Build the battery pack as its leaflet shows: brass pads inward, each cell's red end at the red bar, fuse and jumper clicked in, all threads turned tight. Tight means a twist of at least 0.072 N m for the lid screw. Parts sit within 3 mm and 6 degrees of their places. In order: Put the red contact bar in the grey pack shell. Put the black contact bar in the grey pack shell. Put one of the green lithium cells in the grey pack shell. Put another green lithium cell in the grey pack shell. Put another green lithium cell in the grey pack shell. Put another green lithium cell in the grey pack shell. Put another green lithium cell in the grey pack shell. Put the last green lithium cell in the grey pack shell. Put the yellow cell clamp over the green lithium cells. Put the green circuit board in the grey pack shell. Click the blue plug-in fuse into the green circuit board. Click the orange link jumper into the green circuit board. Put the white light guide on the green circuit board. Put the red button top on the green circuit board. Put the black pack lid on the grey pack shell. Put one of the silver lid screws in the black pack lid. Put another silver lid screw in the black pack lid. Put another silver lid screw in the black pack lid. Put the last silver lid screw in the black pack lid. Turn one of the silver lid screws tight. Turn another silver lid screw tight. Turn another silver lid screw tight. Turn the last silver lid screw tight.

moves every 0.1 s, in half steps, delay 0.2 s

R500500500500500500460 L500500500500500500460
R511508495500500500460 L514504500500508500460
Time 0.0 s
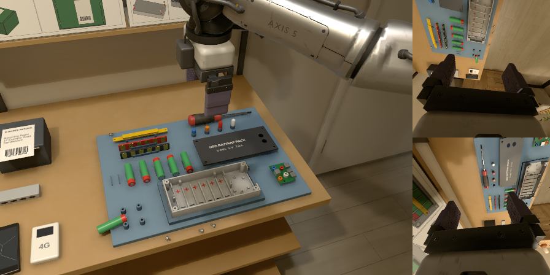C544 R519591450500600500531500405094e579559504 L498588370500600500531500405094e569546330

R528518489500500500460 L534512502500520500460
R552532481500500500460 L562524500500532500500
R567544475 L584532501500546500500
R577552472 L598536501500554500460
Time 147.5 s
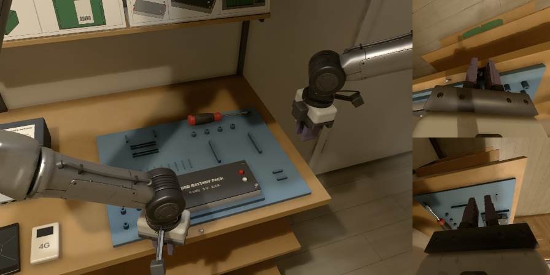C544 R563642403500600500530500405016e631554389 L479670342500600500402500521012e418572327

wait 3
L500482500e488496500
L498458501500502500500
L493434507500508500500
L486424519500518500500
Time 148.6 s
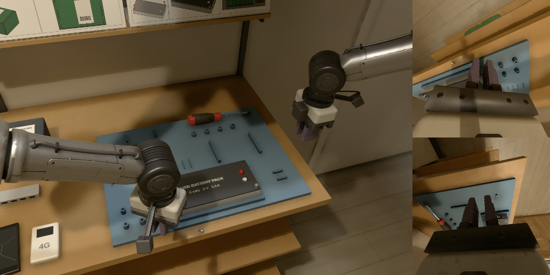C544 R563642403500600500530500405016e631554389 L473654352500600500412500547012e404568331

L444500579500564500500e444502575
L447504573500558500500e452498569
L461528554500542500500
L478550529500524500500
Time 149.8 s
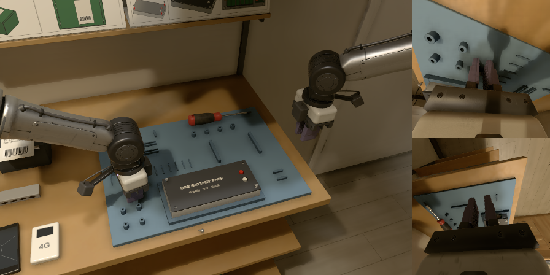C544 R563642403500600500530500405016e631554389 L458667373500600499454500589012e395573353

L500500500500500500507
hold
hold
hold
hold
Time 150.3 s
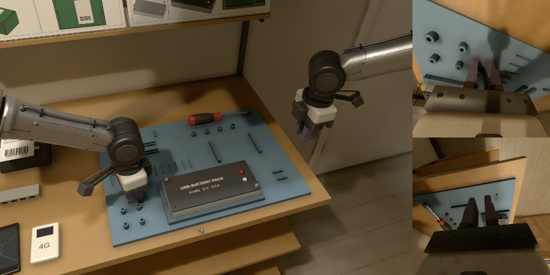C544 R563642403500600500530500405016e631554389 L458667373500600499454500589022e395573353

hold
hold
hold
hold
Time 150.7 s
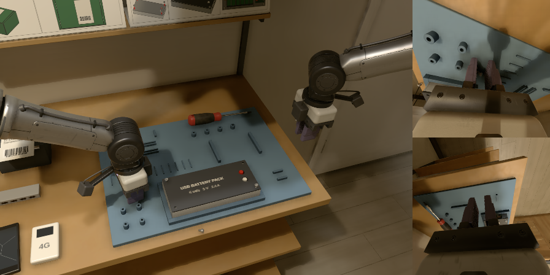C544 R563642403500600500530500405016e631554389 L458667373500600500454500589019e395573353

L500488500
L500478500500502500511
L498480501500516500500
L500486504500534500500
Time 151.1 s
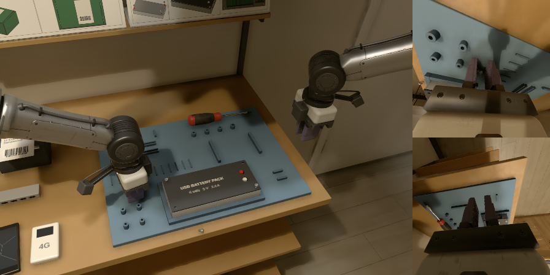C544 R563642403500600500530500405016e631554389 L458664373500600499454500589019e394572352

L504488509502556499500
L504488509502574499500
L502492511500584500500e485504555
L502496511500588500500e489506560
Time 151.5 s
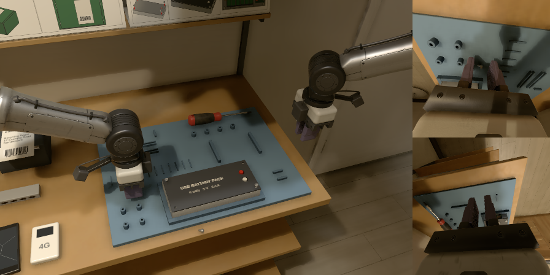C544 R563642403500600500530500405016e631554389 L458661374500600500493500600030e391571358

L503500512500586500500e494506556
L504500509500586500500e496504557
L503500512500586500500
L502500511500582500500
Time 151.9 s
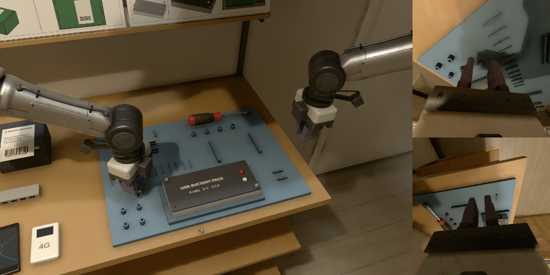C544 R563642403500600500530500405016e631554389 L459661377500600500563500578030e389572371

L503500508500572500500
L502500506500558500500
L502500506500540500500
L500500504500524500500
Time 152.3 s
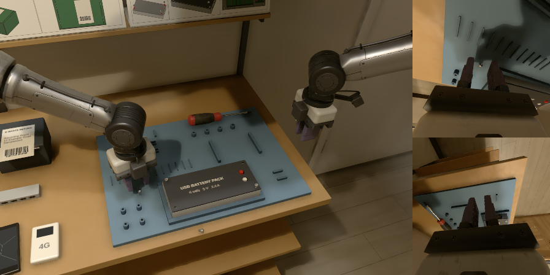C544 R563642403500600500530500405016e631554389 L460661379500600500593500538030e389573382

L500500500498510501500
hold
L501500502500500500500
hold
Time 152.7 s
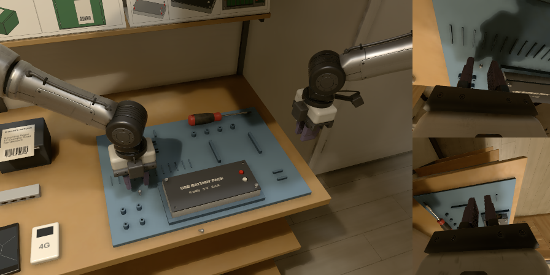C544 R563642403500600500530500405016e631554389 L460661379500600500595500531030e390573384

L500500500
hold
hold
L500500500500500500485
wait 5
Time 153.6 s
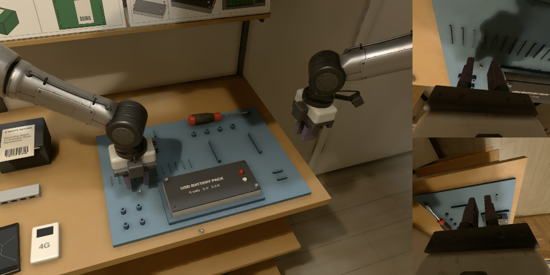C544 R563642403500600500530500405016e631554389 L460661379500600500595500531023e390573384

hold
hold
L503506501500504500500
L504518502500510500500
L505522504500512500500
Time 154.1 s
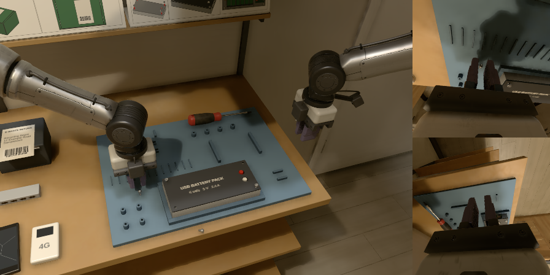C544 R563642403500600500530500405016e631554389 L460662379500600500596500530015e390573384

L503520501500508500500
L502514499
L501512497
L500510500
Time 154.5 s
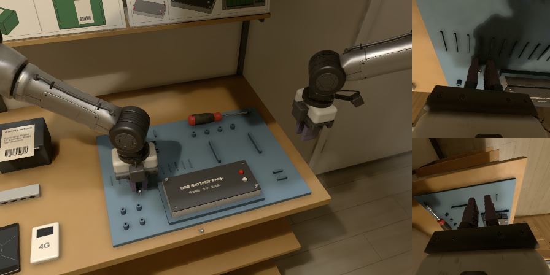C544 R563642403500600500530500405016e631554389 L460666380500600500597500524015e392575386

hold
hold
hold
L500500500500500500485
hold
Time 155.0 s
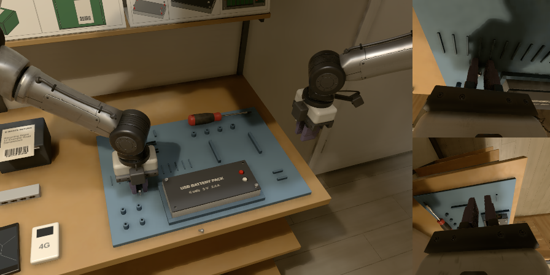C544 R563642403500600500530500405016e631554389 L460667380500600500597500524015e393575386

hold
hold
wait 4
L500480500
L502456499503500501500
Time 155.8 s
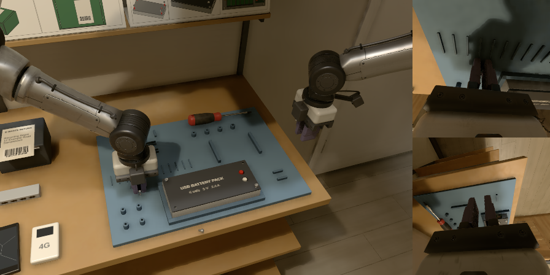C544 R563642403500600500530500405016e631554389 L460667380500600500597500524008e393575386

L504428495508504502500
L511414491518508505500
L526434481541516509500e511510469
L541466468564522511500e543534453
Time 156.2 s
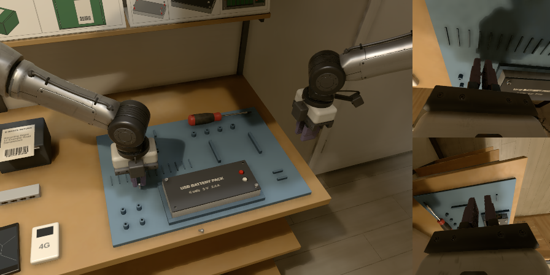C544 R562642403500600500530500405016e631554389 L462653379499600507598500521008e389572383

L553486461578526509500e568546444
L557496459585530507500
L559498459587530501500e581536423
L562496455583530496500e576522403
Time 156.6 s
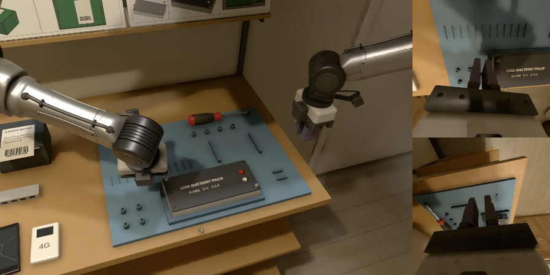C544 R563642403500600500530500405016e631554389 L470648372498586551600500505008e401580372

L553496456572526494500e568512411
R500500500 L541498464558522494500e561508432
L526508478537514495500e544504455
L512518490517508496500e530500469
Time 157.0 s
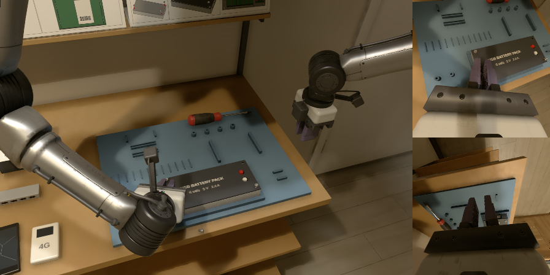C544 R563642402500600500530500405016e631554389 L482648363515543589599500484008e416584354

L503516498e514498484
hold
hold
hold
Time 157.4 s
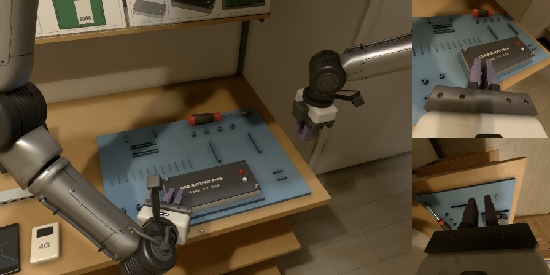C544 R563642403500600500530500405016e631553389 L484650361520531593598500478008e420584350

hold
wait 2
L498506501
L497512502
L498512504
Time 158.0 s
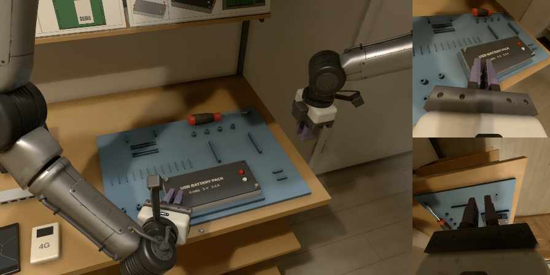C544 R563642403500600500530500405016e631553389 L484651361520532593598500479008e420584350

L500508500
L500508500
L500508500
hold
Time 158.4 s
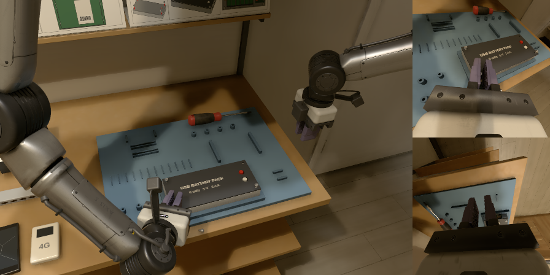C544 R563642403500600500530500405016e631553389 L484653361520531593598500479008e422585350

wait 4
L500500500
hold
hold
hold
L500500500500500500510
L500500500500500500508
hold
hold
